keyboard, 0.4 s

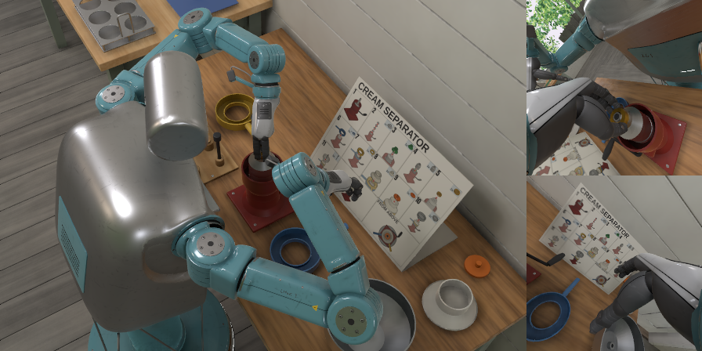R 135 1070 734, 0 100 0, 86 0 51, 96, tips 15 -12 123, 21 106 124, 4 106 125. L -16 1113 930, 0 100 0, 0 0 100, 29, tips 15 -25 124, 22 -68 125, 4 -69 125. Base. Camera 1333, -1 80 61, 100 1 0

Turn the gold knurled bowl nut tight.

L> d1 r1 w2 e45 x15
